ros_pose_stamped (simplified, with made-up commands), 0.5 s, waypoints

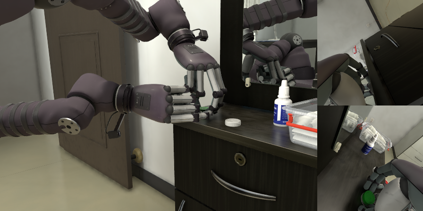R 696 -405 638, 0 -5 -100, -47 -88 4, 35, tips 15 17 140, 24 67 140, 6 67 140, -9 32 70, -22 31 63. L 664 -407 636, 83 -54 -13, 55 84 1, 27, tips 15 -12 140, 15 -72 141, 7 -35 80, -9 -32 70, -22 -32 62. Camera 92 -680 789, 81 54 -21, 55 -84 -4
right_pose: {position: {x: 0.6956, y: -0.4052, z: 0.6384}, orientation: {x: 0.970, y: -0.243, z: 0.005, w: 0.024}}
right_gripper: {position: 0.0346}
right_thumb: {thumb_x: 0.0146, thumb_y: 0.0172, thumb_z: 0.1396}
right_index: {index_x: 0.0236, index_y: 0.0666, index_z: 0.1405}
right_middle: {middle_x: 0.0059, middle_y: 0.0671, middle_z: 0.1404}
right_ring: {ring_x: -0.0087, ring_y: 0.0322, ring_z: 0.0701}
right_little: {little_x: -0.0219, little_y: 0.0315, little_z: 0.0626}
left_pose: {position: {x: 0.6640, y: -0.4067, z: 0.6363}, orientation: {x: 0.216, y: 0.718, z: -0.186, w: 0.635}}
left_gripper: {position: 0.0269}
left_thumb: {thumb_x: 0.0146, thumb_y: -0.0116, thumb_z: 0.1397}
left_index: {index_x: 0.0148, index_y: -0.0718, index_z: 0.1410}
left_middle: {middle_x: 0.0067, middle_y: -0.0352, middle_z: 0.0795}
left_ring: {ring_x: -0.0088, ring_y: -0.0324, ring_z: 0.0702}
left_little: {little_x: -0.0222, little_y: -0.0317, little_z: 0.0622}

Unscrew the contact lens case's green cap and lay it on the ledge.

right_pose: {position: {x: 0.6957, y: -0.4049, z: 0.6384}, orientation: {x: 0.970, y: -0.243, z: 0.005, w: 0.024}}
right_gripper: {position: 0.0339}
right_thumb: {thumb_x: 0.0144, thumb_y: 0.0167, thumb_z: 0.1399}
right_index: {index_x: 0.0234, index_y: 0.0664, index_z: 0.1403}
right_middle: {middle_x: 0.0059, middle_y: 0.0651, middle_z: 0.1404}
right_ring: {ring_x: -0.0088, ring_y: 0.0321, ring_z: 0.0697}
right_little: {little_x: -0.0218, little_y: 0.0315, little_z: 0.0627}
left_pose: {position: {x: 0.6613, y: -0.4035, z: 0.6360}, orientation: {x: 0.216, y: 0.718, z: -0.186, w: 0.634}}
left_gripper: {position: 0.0283}
left_thumb: {thumb_x: 0.0157, thumb_y: -0.0107, thumb_z: 0.1397}
left_index: {index_x: 0.0148, index_y: -0.0738, index_z: 0.1410}
left_middle: {middle_x: 0.0068, middle_y: -0.0352, middle_z: 0.0797}
left_ring: {ring_x: -0.0088, ring_y: -0.0324, ring_z: 0.0698}
left_little: {little_x: -0.0222, little_y: -0.0317, little_z: 0.0623}
